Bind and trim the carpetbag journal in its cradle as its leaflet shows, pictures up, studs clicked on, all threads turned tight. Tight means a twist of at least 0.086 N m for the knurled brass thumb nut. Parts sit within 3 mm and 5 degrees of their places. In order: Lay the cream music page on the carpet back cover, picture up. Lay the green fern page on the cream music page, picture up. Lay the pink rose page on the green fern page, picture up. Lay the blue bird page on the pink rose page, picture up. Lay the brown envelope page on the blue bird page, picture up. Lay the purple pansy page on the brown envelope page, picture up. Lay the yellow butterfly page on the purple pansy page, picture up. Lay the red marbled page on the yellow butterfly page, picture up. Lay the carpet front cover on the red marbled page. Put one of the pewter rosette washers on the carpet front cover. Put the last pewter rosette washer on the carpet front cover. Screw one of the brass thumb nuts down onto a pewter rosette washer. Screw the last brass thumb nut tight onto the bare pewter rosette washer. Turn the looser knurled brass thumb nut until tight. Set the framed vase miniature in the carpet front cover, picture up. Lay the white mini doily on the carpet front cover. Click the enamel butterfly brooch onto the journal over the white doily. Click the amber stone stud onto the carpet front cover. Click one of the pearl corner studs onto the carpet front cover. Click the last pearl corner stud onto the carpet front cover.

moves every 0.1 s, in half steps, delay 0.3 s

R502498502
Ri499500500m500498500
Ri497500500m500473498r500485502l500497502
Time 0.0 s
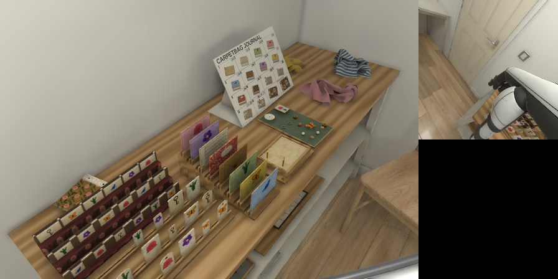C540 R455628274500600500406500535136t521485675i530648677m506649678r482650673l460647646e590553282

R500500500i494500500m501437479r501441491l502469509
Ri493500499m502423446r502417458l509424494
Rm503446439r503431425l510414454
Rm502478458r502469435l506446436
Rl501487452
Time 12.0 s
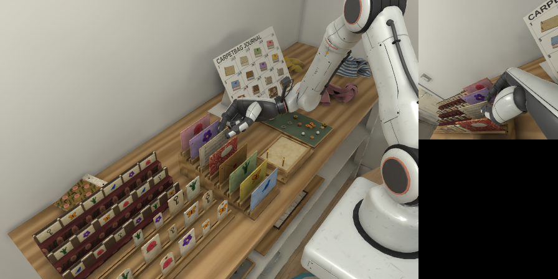C540 R509667462432534435433509574003t521549677i522583678m509562605r486557594l470556585e586558428

hold
hold
hold
R502496496
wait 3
Rt500506500i501495500
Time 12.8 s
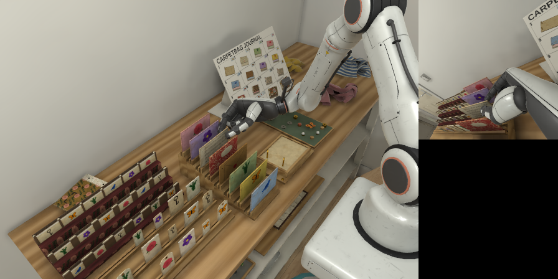C540 R509667462432534435434509574003t521549677i522583678m509562605r486557594l470556585e586558428

hold
Ri501495500
Rt500505500i500495500
Rt500504500i500495500
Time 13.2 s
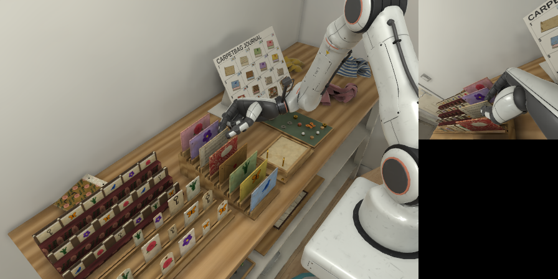C540 R509667462432534435434509574001t521550677i522583678m509562605r486557594l470556585e586558428

Rt500502500i500497500
Rt501512496i502487495m500500498r500500498l501500498
Rt503525489i505475488m500499495r500500496l501500496
Rt504535483i507466482r500500496
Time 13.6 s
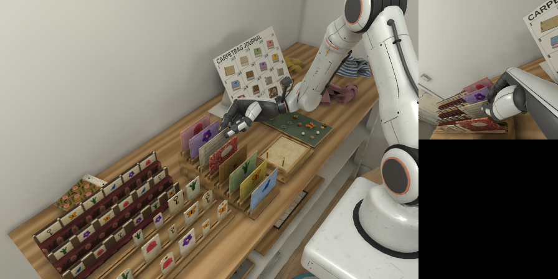C540 R509667462432534435434509574000t522556677i523577679m509562605r486557594l470556585e586558428

Rt504534484m500500495r500500496l501501496
R500494498t503533485m500500495r500500496l501501496
R500486498r500500496
R500474498m500500496r500501496l500501497
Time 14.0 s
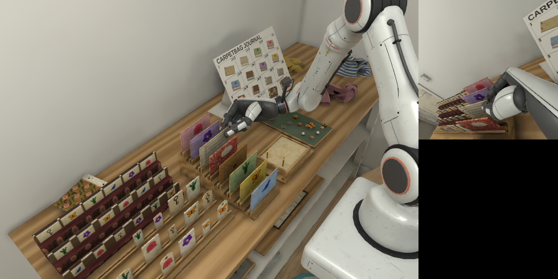C540 R509667462432534435434509574000t522558676i525575678m509561601r486557590l470556581e586558428

R500464498m500500496r500501496l500501497
R500462498
R500470498m500501496r499501497l500501497
R500482498
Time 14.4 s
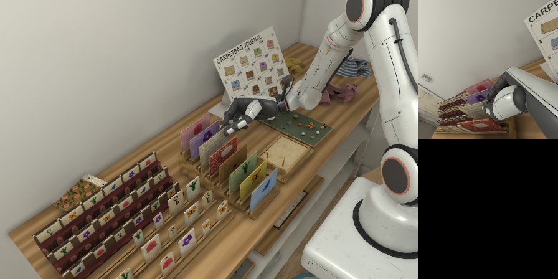C540 R509664462432534435434509574000t521558676i523575678m509561596r486557585l470557577e586556426

R502492498i507467484m500501497r499502498l500501498
Rm500502498l500501499
hold
Rt505533485r500502499
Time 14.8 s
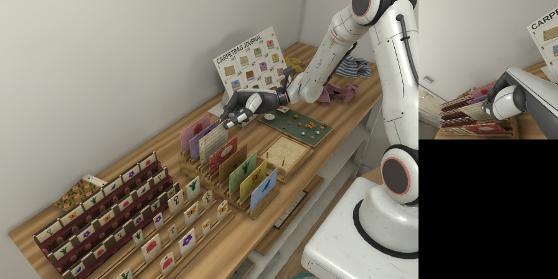C540 R509658462432534435434509574000t521558676i523575678m509562591r486558581l469558574e587552423

R500494498
R500482498
R500466498
R500448498
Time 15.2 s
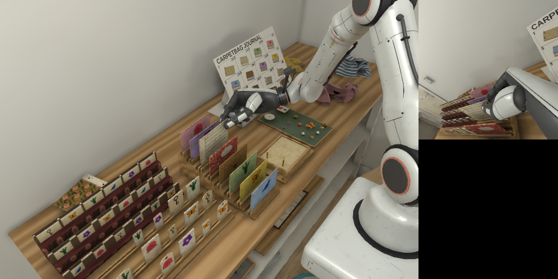C540 R509658462432534435434509574000t521558676i523575678m509564589r486560580l469559573e587552423

R504436498498498500500
R510432501494498497500
R519446508487496491500
R531466515477494484500
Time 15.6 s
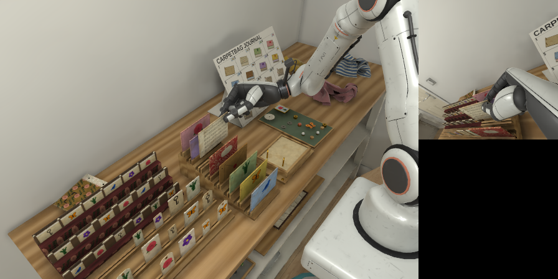C540 R509649462432534435434509574000t521558676i523575678m509564589r486561580l469559573e587548419

R544494522468492477500
R556520527461492470500
R564538528455492462500
R569550531456492456500
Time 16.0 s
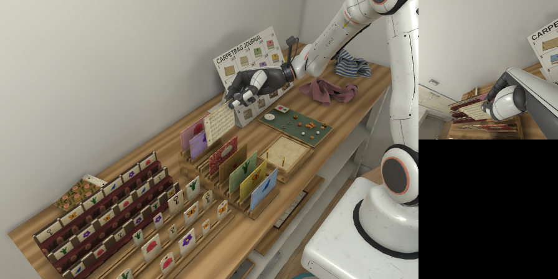C540 R514640464437531429433525570000t521558676i523575678m509564589r486561580l469559573e590543413

R571556531458494454500
R574562529460496452500
R576564527463496448500
R576566527467496447500
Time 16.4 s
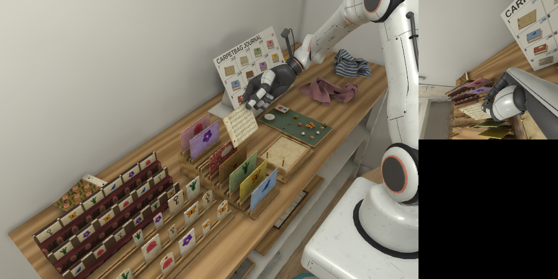C540 R529648470448523417444564553000t521558676i523575678m509564589r486561580l469559573e592550422

R578568528469498445500
R580572526471500443500
R574572523477500448500
R566568520482500452500
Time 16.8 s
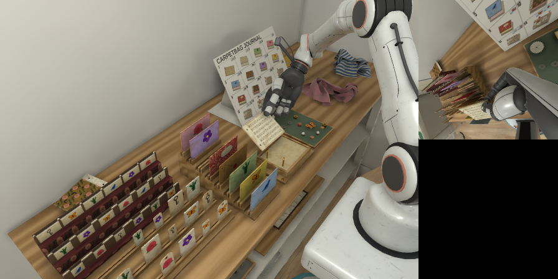C540 R546662476456517412475592530000t521558676i523575678m509564589r486561580l469559573e593563433

R551554515488498463500
R531536507492498475500
R518522502495498485500
hold
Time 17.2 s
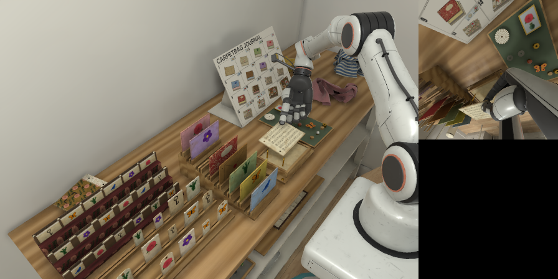C540 R562676482460518410512598514000t521558676i523575678m509564589r486561580l469559573e593579442

hold
hold
hold
R500500498
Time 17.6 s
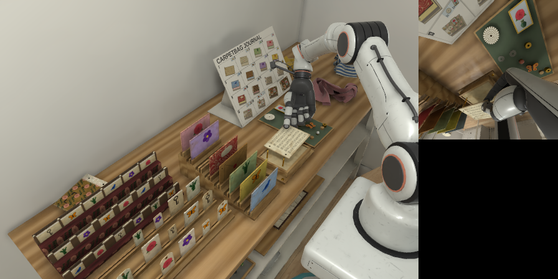C540 R565680483462518409521597511000t521558676i523575678m509564589r486561580l469559573e593586444

hold
R498500496
hold
hold
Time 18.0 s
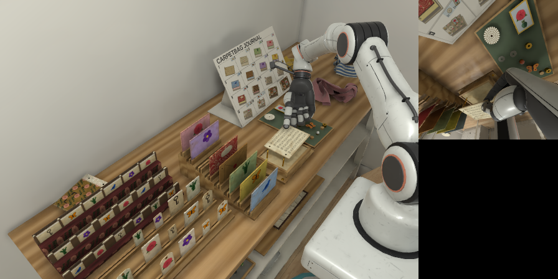C540 R565681483463518409521597511000t521558676i523575678m509564589r486561580l469559573e593586444

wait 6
R500500498
R498504500
R496508500
R496512500500500498500
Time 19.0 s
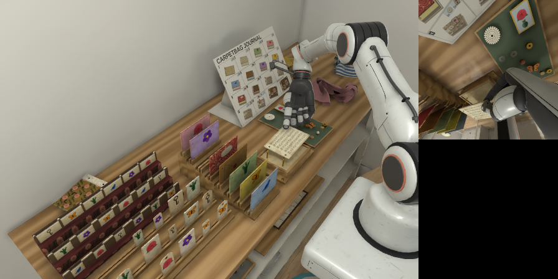C540 R565681482463518409521597511000t521558676i523575678m509564589r486561580l469559573e592586444

R498510500
R498510500
R500510498
R500508496
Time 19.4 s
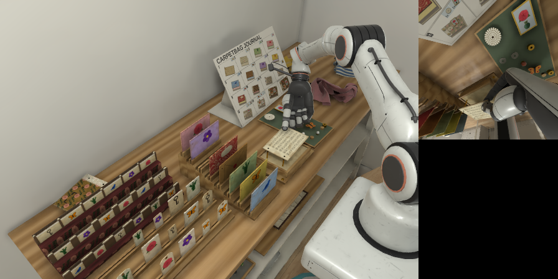C540 R564683483463519409522597511000t521558676i523575678m509564589r486561580l469559573e592588445

R500506498
R500504498
hold
hold
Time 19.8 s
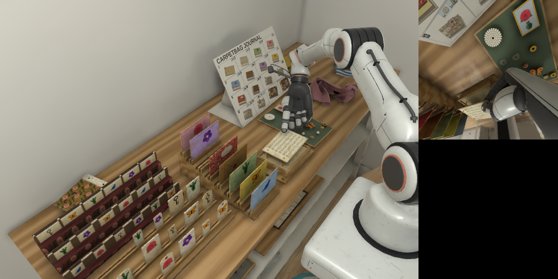C540 R564686483463518409522597511000t521558676i523575678m509564589r486561580l469559573e592590445

hold
R500500496502500500500
R500500496506500501500
R500500496508500499500
R500500496510500497500
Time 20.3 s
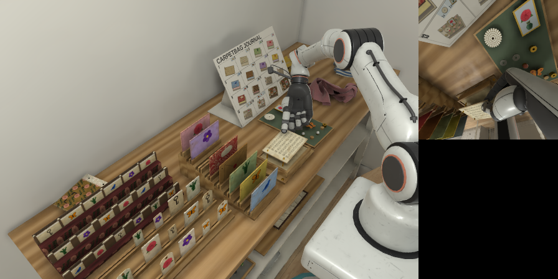C540 R564686483463519409522597511000t521558676i523575678m509564589r486561580l469559573e592591446

R498502496512500497500
R498500496512502497500
R501500494510500497500
R502500496508500499500
